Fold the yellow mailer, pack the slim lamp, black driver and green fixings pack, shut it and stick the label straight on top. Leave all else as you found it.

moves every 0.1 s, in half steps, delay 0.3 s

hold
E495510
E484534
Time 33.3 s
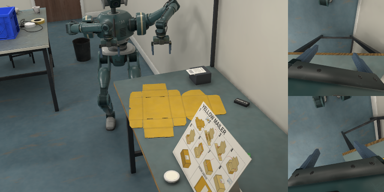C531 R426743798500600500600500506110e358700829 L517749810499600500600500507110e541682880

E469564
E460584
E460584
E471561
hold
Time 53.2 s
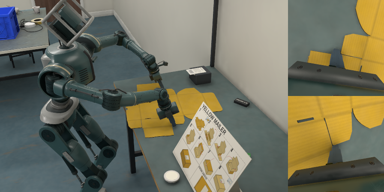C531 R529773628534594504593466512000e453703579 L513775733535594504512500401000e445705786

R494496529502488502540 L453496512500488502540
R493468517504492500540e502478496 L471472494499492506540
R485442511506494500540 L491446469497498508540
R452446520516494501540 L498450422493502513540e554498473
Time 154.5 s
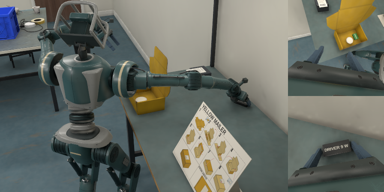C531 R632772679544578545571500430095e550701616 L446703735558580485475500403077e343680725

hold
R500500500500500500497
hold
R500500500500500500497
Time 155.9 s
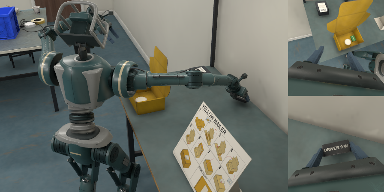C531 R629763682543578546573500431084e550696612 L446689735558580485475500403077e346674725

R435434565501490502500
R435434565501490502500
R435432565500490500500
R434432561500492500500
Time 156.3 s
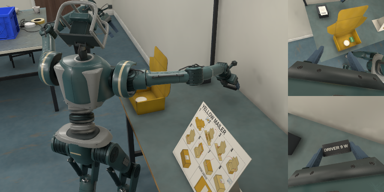C531 R616749695540578548577499436084e550690610 L446682735558580485475500403077e348670724

R433434557502492499500
R433434543500490500500
R431434529500490500500
R430432510500490500500
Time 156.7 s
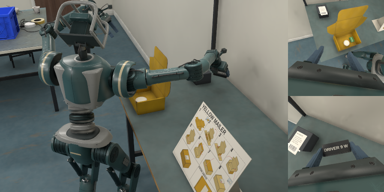C531 R602735708537578551581500442084e550685613 L446682735558580485475500403077e348670724

R427434491501490502500
R426432472501490502500
R424434462500490500500
R422432457500490500500
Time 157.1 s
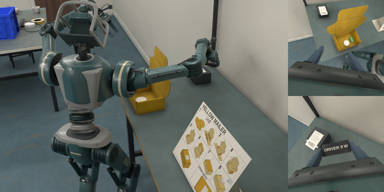C531 R587721715534578553585499447084e549681613 L446682735558580485475500403077e348671724

R424434454500490500500
R423434452501490502500
R423434452501490502500
R423434452498490501500
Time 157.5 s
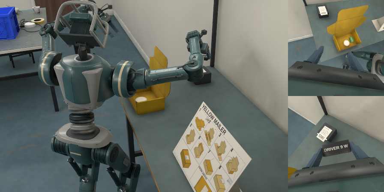C531 R572707707530578556588500453084e549682604 L446682735558580485475500403077e348671724

R423434452498490501500
R421434453499490502500
R431442458501492502500
R459466478
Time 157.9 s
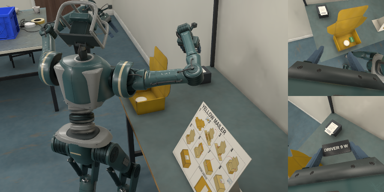C531 R556693697526577558591500460084e548683598 L446682735558580485475500403077e348671724

R486490493498498501500
hold
hold
B500501499
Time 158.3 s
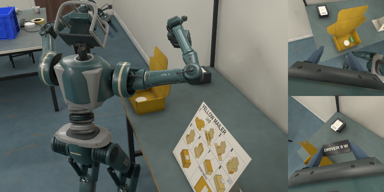C531 R542682689523577559593500464084e547681596 L446682735558580485475500403077e348671724

B500503495
B499507488
R500498500 B499511481
B499516473
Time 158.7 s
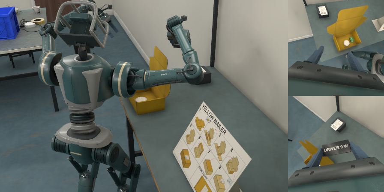C531 R542682689522578559594500465084e547681597 L446682735558580485475500403077e348671724

B499520466
B499524459
B498527453
B498530448
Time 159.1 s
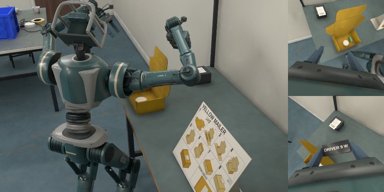C531 R541682684525578557592500460084e542681591 L448682735557580482470500405077e349670729

B499533443
B499535439
B499537436
B499538434
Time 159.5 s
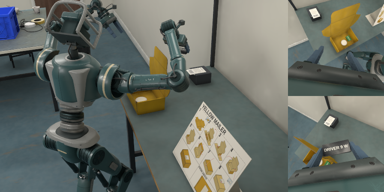C531 R538682670533578554586500448084e526681578 L452682733554580475458500409077e354670740

B499539432
B499540431
B499540431
B499539433
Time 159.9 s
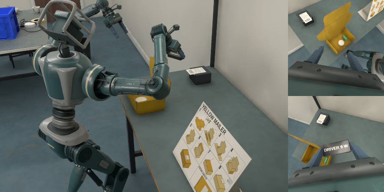C531 R531682652542578547575500433084e503681564 L458682729549580465442500419077e363670754

B498537435
B498536438
B499534441
B499532445
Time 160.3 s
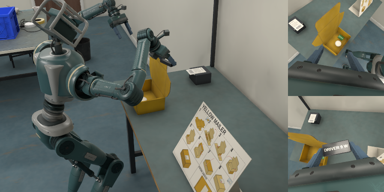C531 R519682634550578537560500420084e474681553 L463682725541580456427500432077e375670768

B499528450
B499525457
B499521463
B498518469
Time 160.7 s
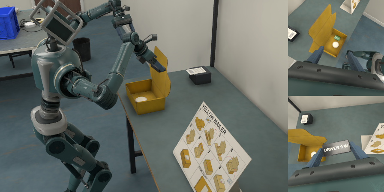C531 R507682621556578528545500411084e448681549 L467682720533580450416500446077e388670778

B499514476
B499509484
B500504492
hold
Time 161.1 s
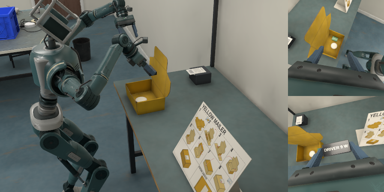C531 R497682613559578522535500406084e431681549 L469682716527580446411500455077e397670783

hold
hold
hold
R502526540
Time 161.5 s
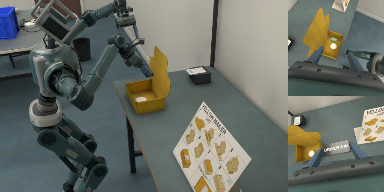C531 R495682611560578520532500405084e426681549 L470682715525580446409500458077e399670784

R502552578
R503566600
R504566598
R502566597
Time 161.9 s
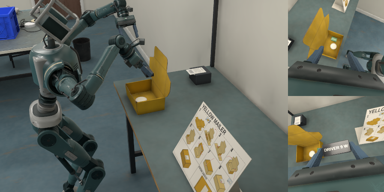C531 R495685616560578520532500405084e427680549 L470682715525580446409500458077e399671784

R502564597e550466551
R502564597
R503562596
R503564596502502501500
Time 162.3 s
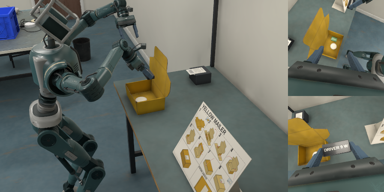C531 R496699637560578519531499405084e436675557 L470682715525580446409500458077e399670784

R505564596
R502564597e556490591
R502564597e551496595
R505562596e547506600
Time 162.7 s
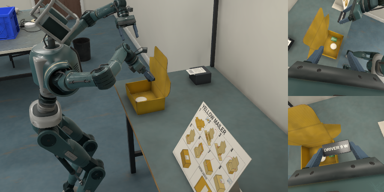C531 R497713657560578519530500405084e448670571 L470682715525580446409500458077e399671784

R505564596e542516602
R505564596e535524603
R505562596501500498500e528530604
R505562596e520534603
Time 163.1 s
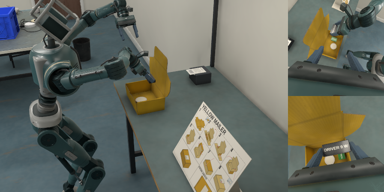C531 R498726678560578519530500405084e460669591 L470682715525580446409500458077e399670784

R504558589e511532597
R503536556e505524562
hold
R503498499
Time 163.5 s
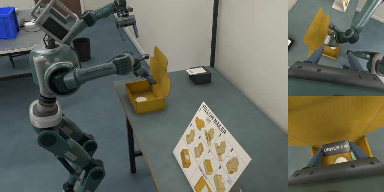C531 R499740698560578519530500405084e466675613 L470682715525580446409500458077e399670784

hold
hold
hold
R496532500500502500500
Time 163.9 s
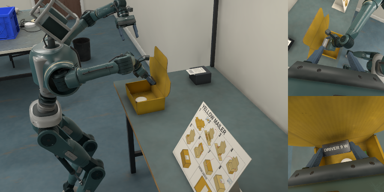C531 R499743703560578519530500405084e466678621 L470682715525580446409500458077e399670784

R492566503
R492588503
R497584501
R498584499e502546514
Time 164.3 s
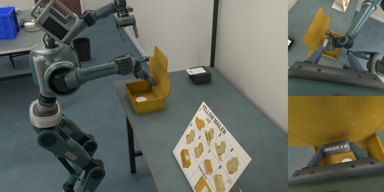C531 R498747703560578518529500404084e467679621 L470682715525580446409500458077e399670784

R498578499e500540520
R498556499
R500528500
R500508500
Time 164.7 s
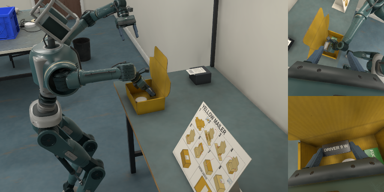C531 R498765704560578518529500404084e468690625 L470682715525580446409500458077e399670784

R498504499500500500512
hold
hold
hold
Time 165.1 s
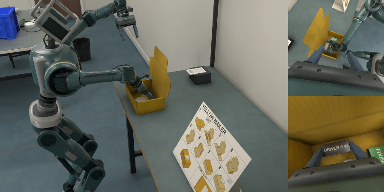C531 R498771704561577518529500404084e468694627 L470682715525580446409500458077e399671784

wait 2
R502448501 L523526532501502503460
R502398501 L547552562502506505460
R504372502e496424480 L558568581502508505465
R502380495499496502460e493426473 L559568579502508505500
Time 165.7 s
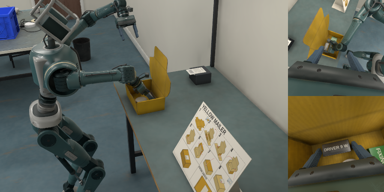C531 R498771703561577518529500404096e468694627 L470682715525580446409500458077e399671784

R504396467496476505460 L556568576502506505500
R509416432490452508460 L552572569502506505500
R512428415489440510460 L547582561505508504500
R512428415489438510461 L542590554505508504500
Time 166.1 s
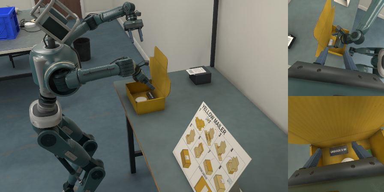C531 R498748703560578519530500405093e467680622 L480694729519581445407497463044e403677783

R512428415487438510500 L537598549502506505500
R512428415486438511500 L531594543502506505500
R514430414486438511500 L517562525
R513432416486438511500
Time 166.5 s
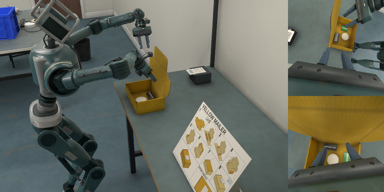C531 R500731688545583533563497423057e463673597 L490711742513583446405494468036e410684778

R519440423486436511500 L501502503
R532456433486436511500
R556484448486438511500 L502500501
R571506464487440510500
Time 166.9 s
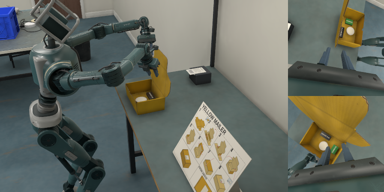C531 R502716670522589540591497458036e456673581 L494724748509583446405492471036e414689774

R566518479490450508500
R558520489493462506500
R552522492492468503500
R550520492492472503500
